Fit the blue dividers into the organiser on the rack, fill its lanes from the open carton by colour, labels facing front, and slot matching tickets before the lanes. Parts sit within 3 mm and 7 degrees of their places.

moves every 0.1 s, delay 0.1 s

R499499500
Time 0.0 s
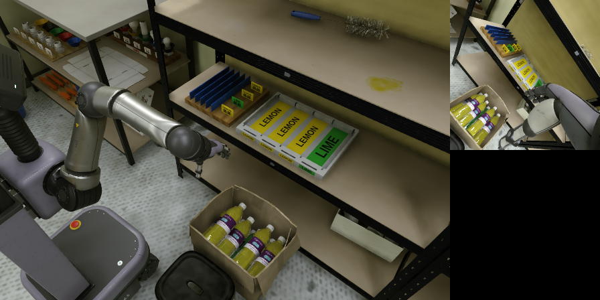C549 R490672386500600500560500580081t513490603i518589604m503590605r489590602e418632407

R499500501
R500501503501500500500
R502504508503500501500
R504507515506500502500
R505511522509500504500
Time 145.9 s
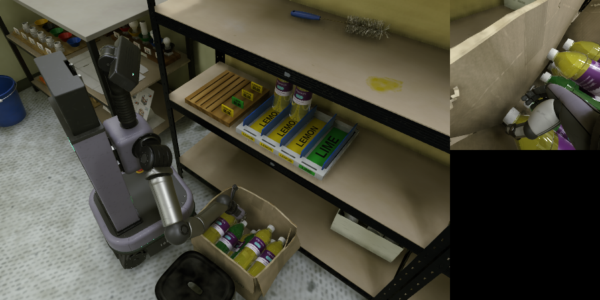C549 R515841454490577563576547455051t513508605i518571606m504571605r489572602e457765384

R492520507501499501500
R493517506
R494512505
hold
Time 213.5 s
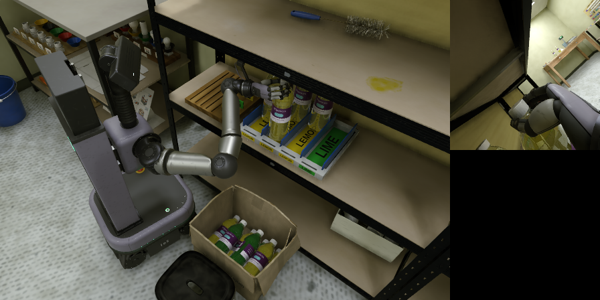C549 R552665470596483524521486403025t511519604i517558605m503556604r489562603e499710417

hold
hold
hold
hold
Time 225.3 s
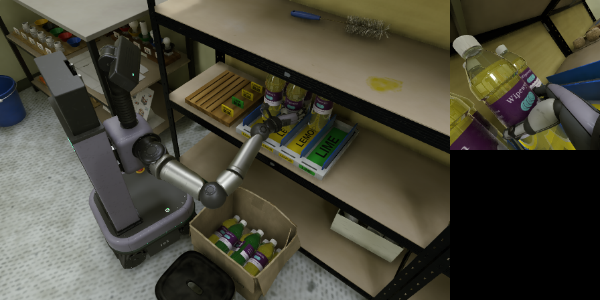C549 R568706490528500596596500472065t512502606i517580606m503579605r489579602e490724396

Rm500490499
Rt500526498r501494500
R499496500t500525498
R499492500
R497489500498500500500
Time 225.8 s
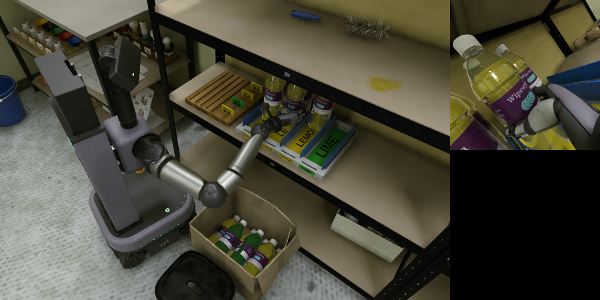C549 R568706490527500596596500473060t512505606i517577606m503577605r490578602e490724396

R495486500496500500500
hold
Rt505525499r500493500
R497494501499499500500
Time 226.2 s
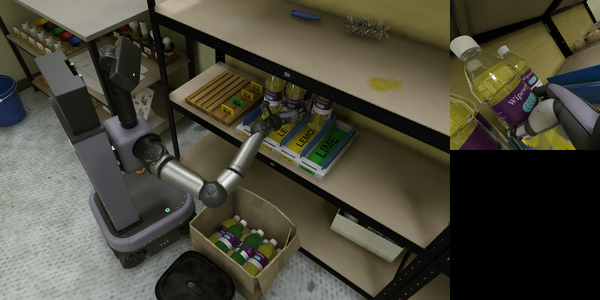C549 R567703490528504596596500472060t509505606i517576606m503577605r489578602e490723397

R498494500
hold
R498495500t505525499
hold
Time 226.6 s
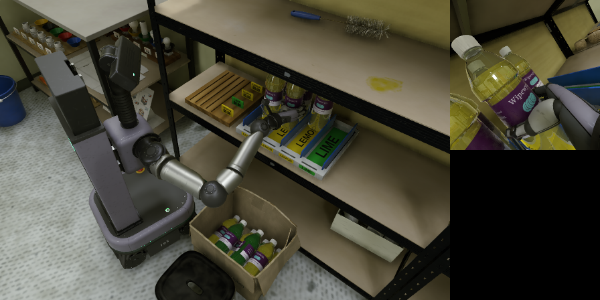C549 R567702490527504596596500473060t510505606i516576606m503577605r489578602e490723397

R498498500500504500500
R497499500501510500500
R497500500502515501500t505526498i500488501
R497501500503518501500
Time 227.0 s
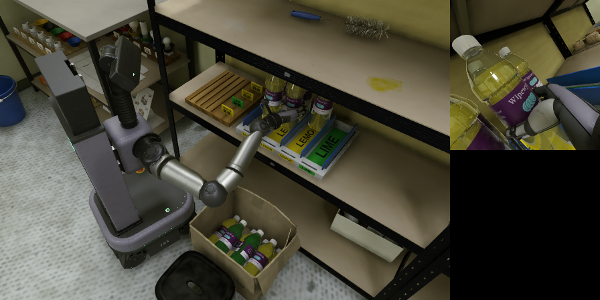C549 R567703490530504595595500470060t510505606i516576606m503577605r489578602e490723397

R497502499503516500500
R497503499
R498504500t502513500i501493501m501496500r501497500
R498502500t499500500i501500500m501500500r501500500
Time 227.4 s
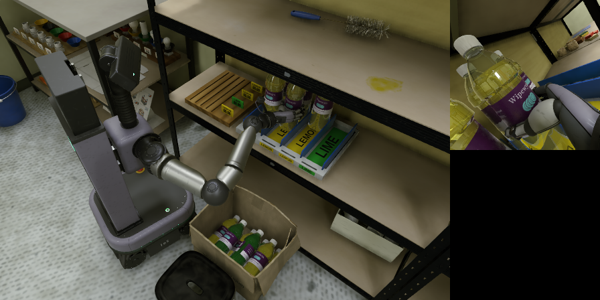C549 R567704489546502589589502454060t511505606i516577606m503577605r488578602e492723398

Rt500499500i500502500m500502500r500502500
R499498500t501499501i500503500m500503500r500503500
hold
hold
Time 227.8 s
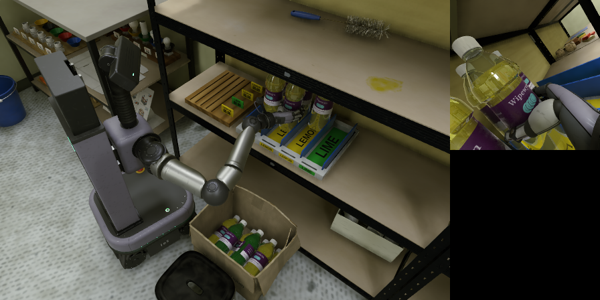C549 R567705489547501588588502453069t509499605i516581606m503580605r489581602e492723398

Ri500498501
Rt503506501i500497501
Ri500496501m500499500r500499500
Rt503507502i500494501
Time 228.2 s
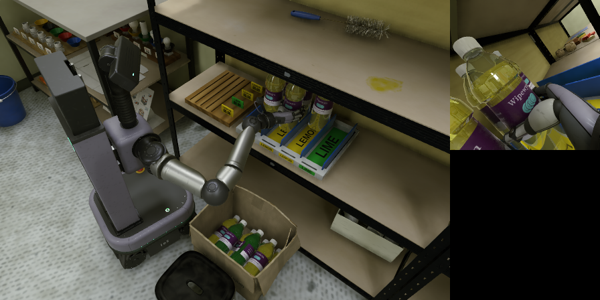C549 R567705489547501588588502453072t509498605i516584606m503581605r489581602e492723398

Rt503505501i500496501m500501500r500501500
Ri500497501m500502500r500502500
Rm500502500r500502500
hold
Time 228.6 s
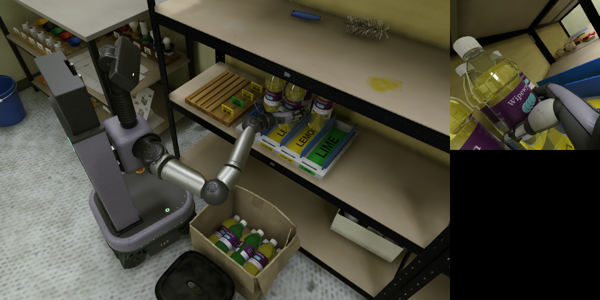C549 R567705489547501588588502453072t510498605i516584606m503582605r488582602e492723398

Rt503506501
Ri500495502
hold
Ri500493502
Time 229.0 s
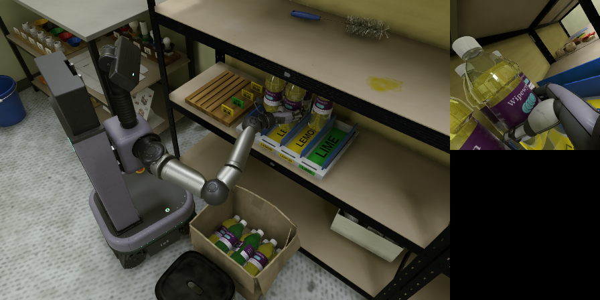C549 R567705489547501588588502453072t511499605i516585606m503583605r488583602e492723399

Rt504503501i501497501m501501500r501501500
Rt505501501
Rt505501501i502498500
Rt504500500
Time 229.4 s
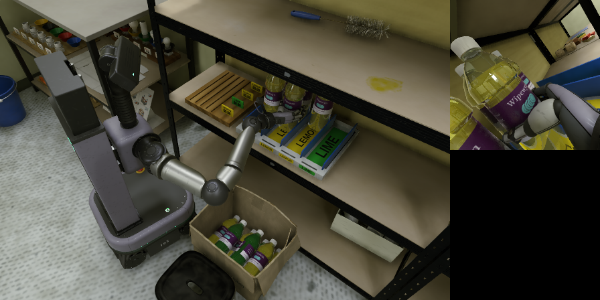C549 R567705489547501588588502453075t511496605i517584606m503583605r489584602e492723398

Rt501507501i500498500m500498500r500496500
Rt500517502i499494501m500495500
Rt501525502i499492502m500493500
Rt502519502i500493502m500495500
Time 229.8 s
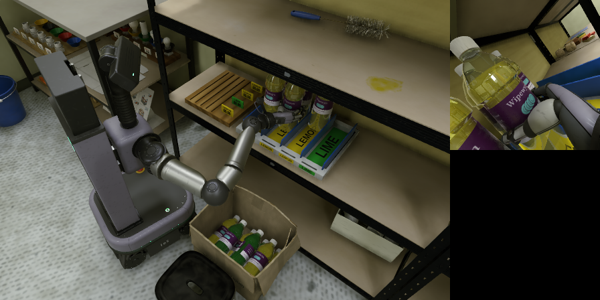C549 R567705489547501588588502453072t511498605i517583606m504581605r489581602e492723398

Rt502511501i500496501m500499500
Rt502504501i500498500m500502500
Rt502500500i501500500
Rt502498500i501501500m500503500
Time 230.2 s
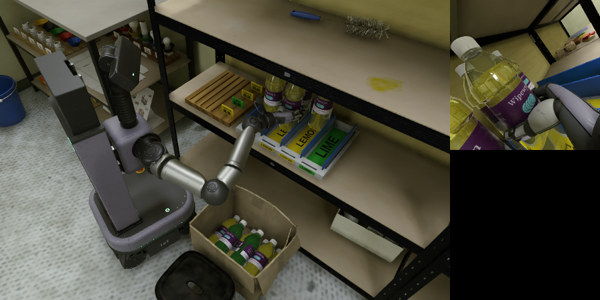C549 R567705489547501588588502453070t511499605i517584606m504579605r489580602e492723399

Rt502499500
Rt502499500i500501499
R499498500t502502500i500499500r500499500
Rt501505501i500497501m500499500
Rt501506501
Rt501504501i500499500
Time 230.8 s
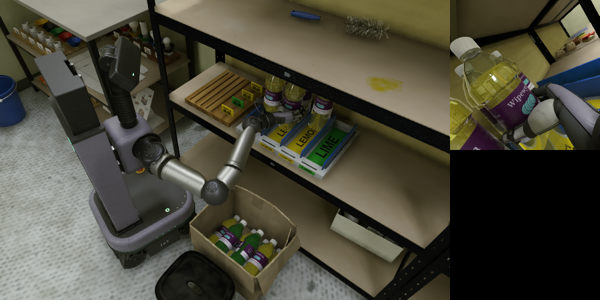C549 R567705489547501588588502453073t512497605i517583606m504581605r489580602e492723398

Rt501502500i500501500
Rt501501500
hold
Rt500501500
Rt500499500i500501500m500501500r500501500
Rt500497500m500503500r500503500
Rt500496500m500505500r500504500
Rt500496500i500501500m500505500r500505500
hold
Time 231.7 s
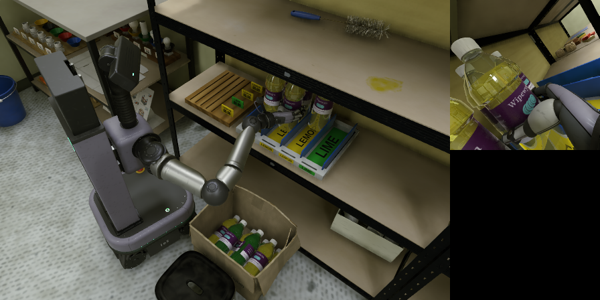C549 R567704489547501588588502453077t512495605i517585605m504584605r489583602e492723398

Rt500496499
hold
Rt500497499
hold
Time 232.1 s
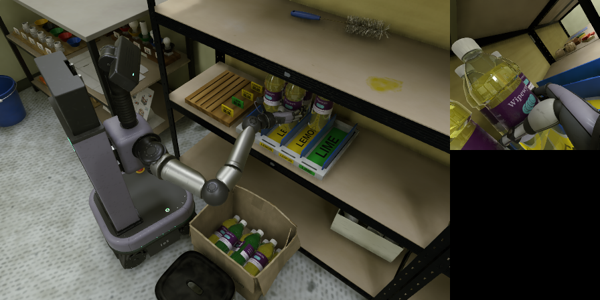C549 R567704489547501588588502453081t512493604i517586605m504587605r489585602e492723398

Rt501497499
hold
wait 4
R499499501
hold
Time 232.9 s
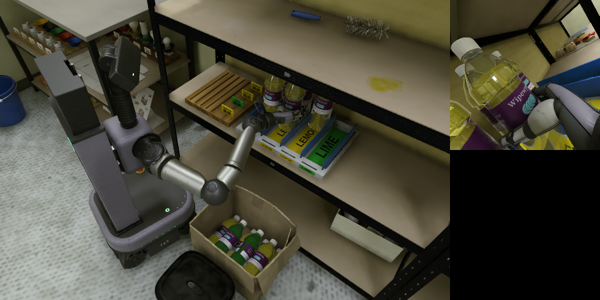C549 R567705489547502588588502453081t512492604i517586605m504587605r489585602e492723398

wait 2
Rt501499499
hold
Rt500499499
Rt499499500
Rt499500501
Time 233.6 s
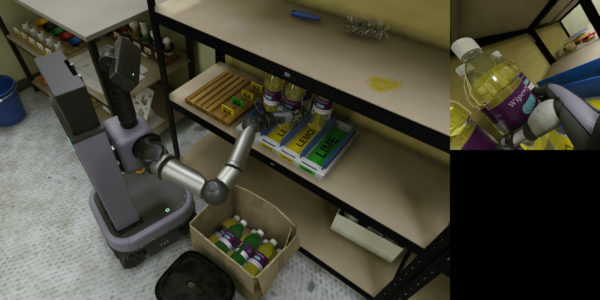C549 R567704489547501588588502453081t513492603i517586605m504587605r489585602e492723399

Rt499500500
Rt500501500
hold
hold
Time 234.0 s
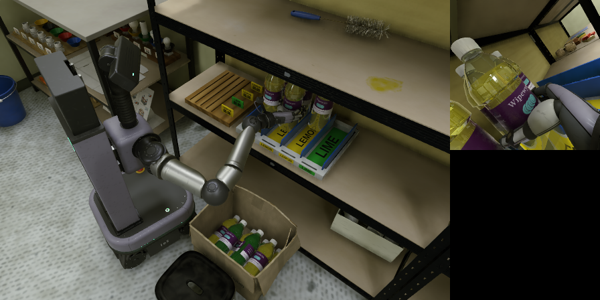C549 R567704489547502588588502453081t512493604i517585605m504587605r489585602e492723399

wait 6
Rt500502501i500499500m500497500r500499500
hold
hold
Ri501503499
Rt500507501i500501500m500499500r500496500
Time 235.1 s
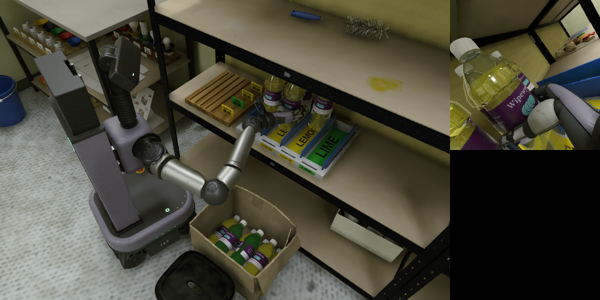C549 R567705489547502588588502453077t512494604i517583606m504584605r489585602e492723398

Rt500514502i500498501m500497500
Rt501517502i500494501m500496500
Rt501511501
Rt500506500i500497500r500498500
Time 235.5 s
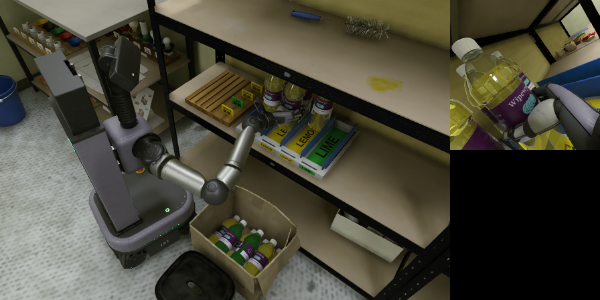C549 R567704489547501588588502453069t513500605i517583606m504581605r489581602e492723399

Rt500503500i500499500m499500500
Rt500502500i500501500m500501500
Rt500501500i500500501r500499500
Rt500500501r500501500
Rt500499501i500499500m500501500r500503500
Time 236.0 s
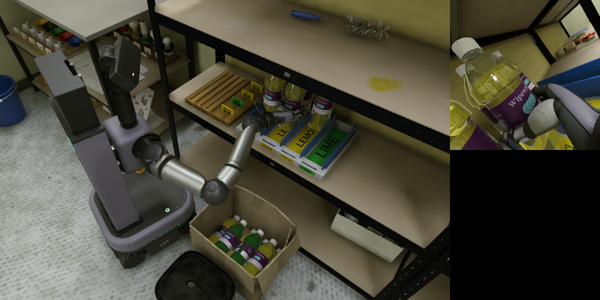C549 R567704489547502588588502453071t513499605i517584606m503581605r489580602e492723399

Rt500498500i500501500m500503500r500504500
Rt500499500i500503499m500504500r500505500
Rt501497499i500504499m500508500r500508500
Rt501495499i500505499m500506500r500505500
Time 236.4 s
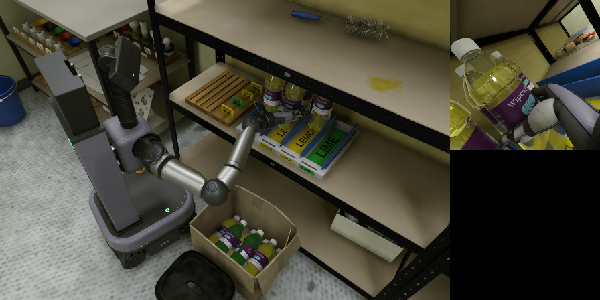C549 R567704489547501588588502453078t512494605i517585606m504584605r489585602e492723398

Rt501494498i500505498r500504500
Rt500496499i500503499r500501500
hold
Rt500496499i500501500
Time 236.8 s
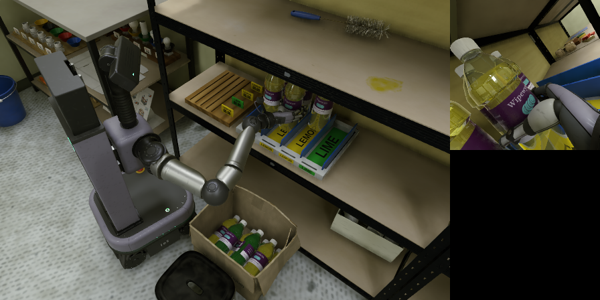C549 R567705489547502588588502453081t513491604i517588605m504589605r489590602e492723399

hold
hold
Rt500496499
Ri500501500
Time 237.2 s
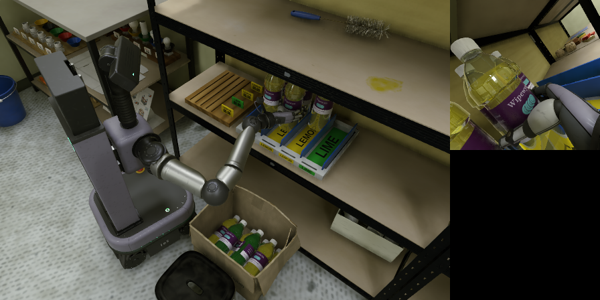C549 R567705489547502588588502453081t513490604i517588604m504589605r489590602e492723398

Rt499501500i500497501m500499500r500498500
Rt500504501i500496501m500495500r500495500
Ri500496501r500495500
Rt500502501i501500500m499500500r500495500
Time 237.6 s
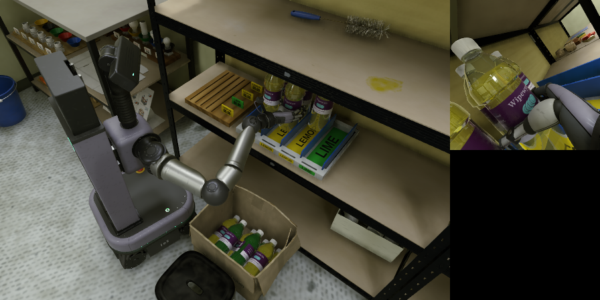C549 R567704489547501588588502453081t513492604i517585606m504585605r489585602e492723399

Rt500514503i500495501m500499500
Rt500527504i500488503m500495501
Rt501534502i499483503m500492501r500499500
hold
Rt501526500i499481502m500495500r500497500
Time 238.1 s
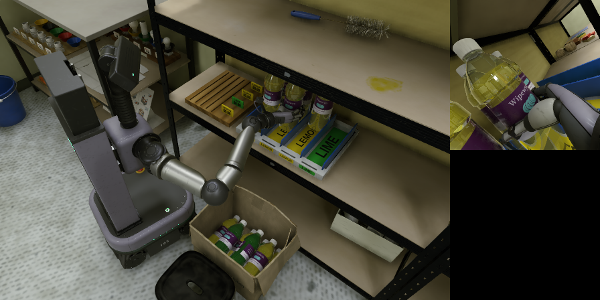C549 R567704489547501588588502453067t513502606i518584606m503581606r489583602e492723399

Rt500519500i500484502
Rt500514501i500487502
Rt500508501i500492501m500501500
Rt500503501i500496501m500502500
Rt500501500i500497501
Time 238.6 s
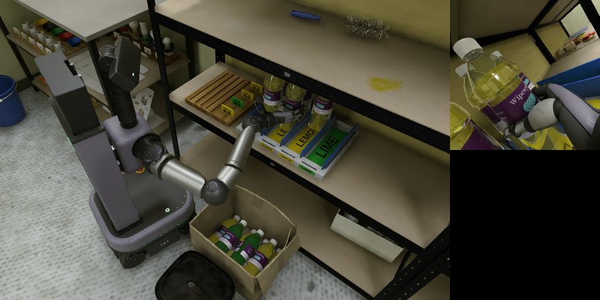C549 R567704489547502588588502453069t513501606i518583606m503581606r489581602e492723399

Ri500494501
Rt500503501i500494501m500501500
Rt499502500i500498500m500500499
Rt499500500i500502500m500501500r500501500
Rt500498499i500503499m500502500r500503500
Ri500503500m500504501r500504500
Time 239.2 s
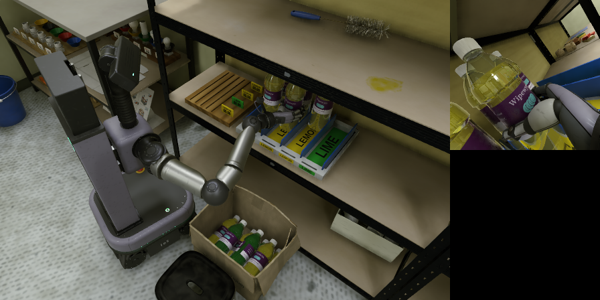C549 R567705489547502588588502453070t513500606i518583606m503582606r489581602e492723399

Rt500498500
Rm500502500r500502500
hold
hold
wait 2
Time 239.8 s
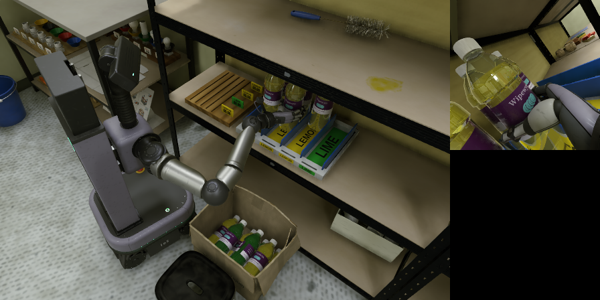C549 R567704489547502588588502453077t513497605i518586605m503586606r489586602e492723399

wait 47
Rt500498499i500498500m500502499r500499500
Rt500510502i500492502m500498500
Rt501522502i499486503m500494500
Rt501527500i499484502m500492500r500495500
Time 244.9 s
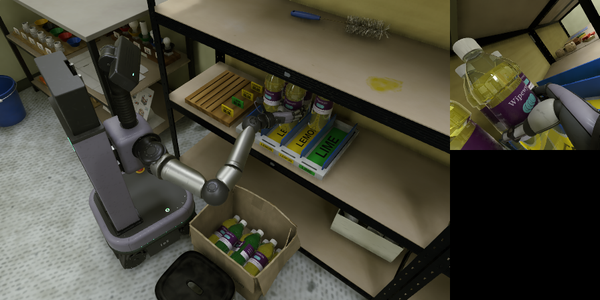C549 R567704489547501588588502453070t513501606i518583606m503584606r489585602e492723398

Rt501521500i499485502m500495500
Rt500515500i500487502
Rt500509500i500493501m501500500r500497501
Rt500503500i500496501m500502500
Rt500499500i500498500m500503500r500499500
Rt500498500i500499500m500504500r500501500
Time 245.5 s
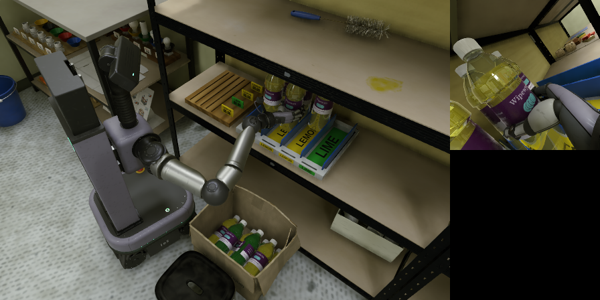C549 R567704489547502588588502453067t513502606i518581606m503582606r489581602e492723399

Rt500497500i500500499
Rt500499500i500499500m500501500
Rt500501500
Ri500499500
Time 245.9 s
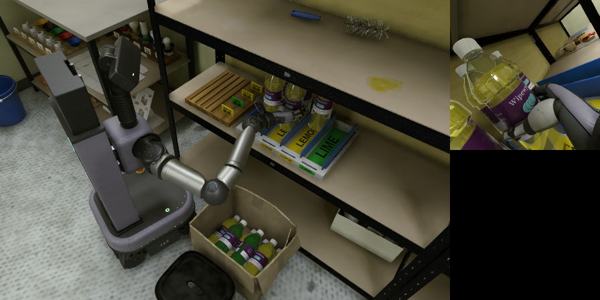C549 R567705489547502588588502453071t513500606i518582606m503585606r489582602e492723399

Rt500501500i500500501
Rt500498500i500502500m500502500r500502500
Rt500497500i500503500m500503500r500503500
Rt500496499i500502499m500503500r500504500
Rm500502500r500503500
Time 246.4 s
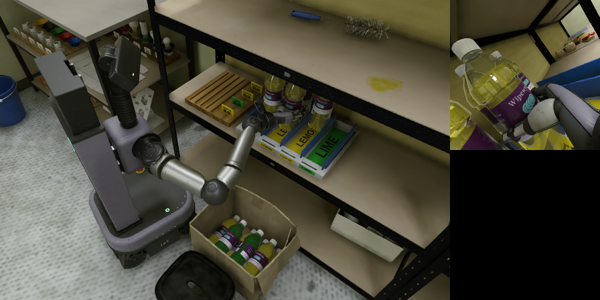C549 R567704489547502588588502453078t513496605i518585606m503587606r489585602e492723398

hold
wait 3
Ri500503499
hold
hold
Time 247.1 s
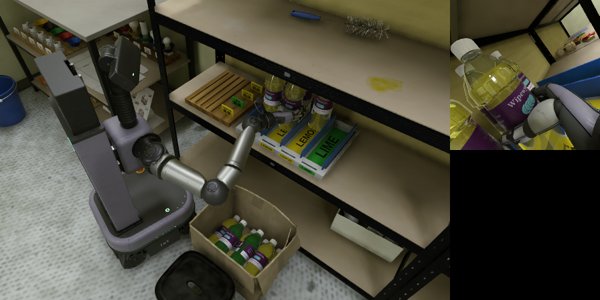C549 R567704489547502588588502453079t513495605i518586605m503588606r489586602e492723399

hold
Ri500501500
Rt500498500i500502500m500501500r500503500
Rt500496499i500503499
Rt500496499r500503500
Rt500496499m500501499
Rt500496499
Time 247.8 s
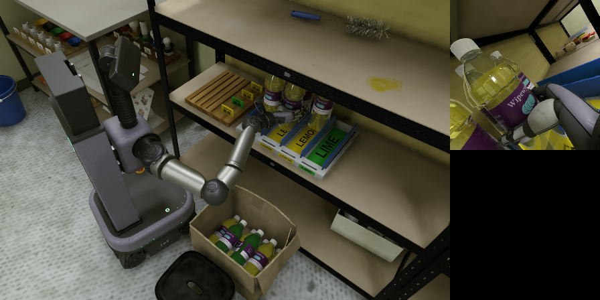C549 R567705489547502588588502453081t513493604i518589604m503589605r489590602e492723399

Rt500496499
Rt500495499
hold
Rt500495498
Rt499495498
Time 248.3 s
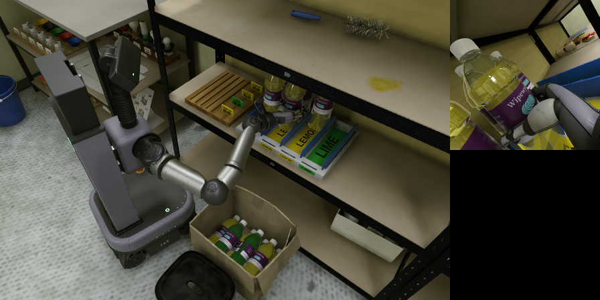C549 R567705489547501588588502453081t513491604i518589604m503589605r489590602e492723398

hold
hold
R500499500
R501499500
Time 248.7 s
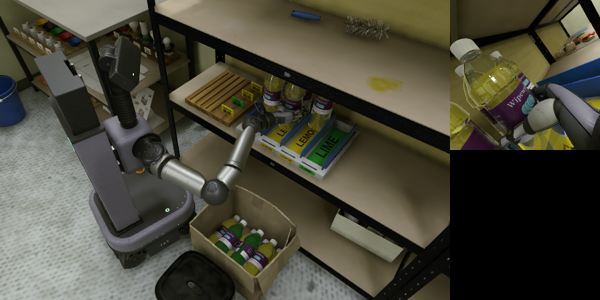C549 R567705489547501588588502453081t513490603i518589604m503589605r489590602e492723398

R502499499
R502499499
R502499499
R502499499t501500500
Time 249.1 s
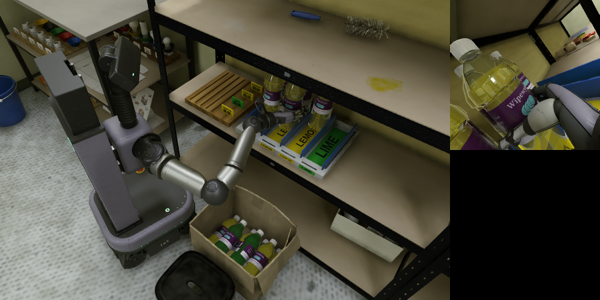C549 R568704489547501588588502453081t512487602i518589604m503589605r489590602e492723399

Rt500502501
Rt501504501
Rt500504502
Rt500504501
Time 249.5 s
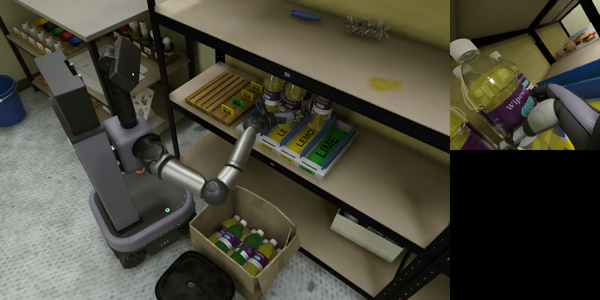C549 R568704488547502588588502453081t513488603i518589604m503589605r489590602e492723399

Rt500501501
hold
hold
R500502501500496499500
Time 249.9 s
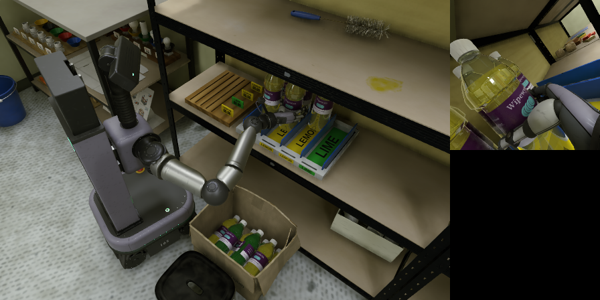C549 R568704488547501588588502453081t512489603i518589604m503589605r489590602e492723399

R500503501500491499500t500503501
R501504502500487498500
R501503502500485499500
R500502502500484499500
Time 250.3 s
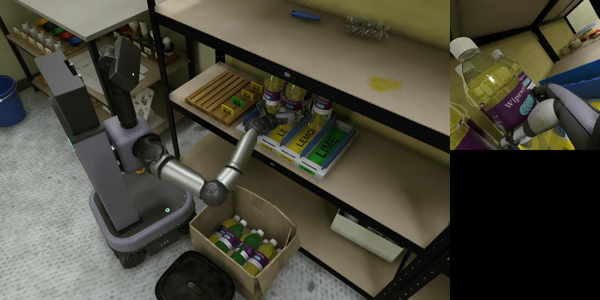C549 R568705489541501591591501459081t513491604i518589604m503589605r489590602e491724397

R500500502500484499500
R499499502501486499500
R499499502501489500500t500499500
R499499502500491500500
